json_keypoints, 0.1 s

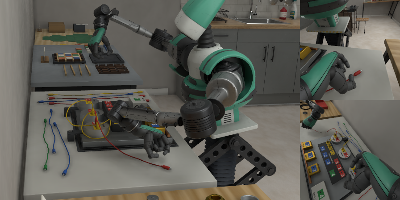R 396 -371 264, -40 15 -90, 76 61 -24, 11, tips 17 28 107, 17 66 108, 6 43 74, -10 40 66, -21 39 60. L 292 226 35, -25 46 -85, 87 49 1, 12, tips 17 -28 107, 17 -66 108, 6 -44 74, -10 -41 66, -22 -39 60. Base. Camera 705 1623 680, -24 -93 -29, -97 24 4
{"right": {"points": [444.1, -388.5, 372.1, 383.9, -380.3, 267.5, 407.6, -361.2, 260.0], "thumb": [17.3, 28.4, 106.6], "index": [17.4, 66.1, 107.6], "middle": [6.4, 43.4, 74.0], "ring": [-9.8, 40.1, 66.1], "little": [-21.3, 38.8, 59.7]}, "left": {"points": [321.8, 171.7, 137.2, 305.6, 234.2, 34.8, 277.9, 218.7, 34.7], "thumb": [17.1, -28.1, 106.7], "index": [17.4, -65.8, 107.7], "middle": [6.5, -43.9, 73.9], "ring": [-9.7, -40.6, 65.5], "little": [-21.5, -38.8, 59.6]}, "base": [0.0, 0.0, 0.000]}

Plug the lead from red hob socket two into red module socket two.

{"right": {"points": [444.1, -388.4, 372.6, 383.9, -380.2, 267.9, 407.5, -361.1, 260.5], "thumb": [17.0, 27.7, 106.5], "index": [17.4, 65.9, 107.5], "middle": [6.4, 43.5, 74.2], "ring": [-9.9, 40.0, 65.8], "little": [-20.7, 38.9, 59.0]}, "left": {"points": [320.9, 172.4, 121.5, 305.4, 235.9, 19.5, 277.1, 220.4, 19.3], "thumb": [16.9, -28.0, 106.7], "index": [17.3, -66.0, 107.6], "middle": [6.4, -43.9, 73.4], "ring": [-9.7, -40.6, 65.7], "little": [-21.4, -38.8, 59.8]}}
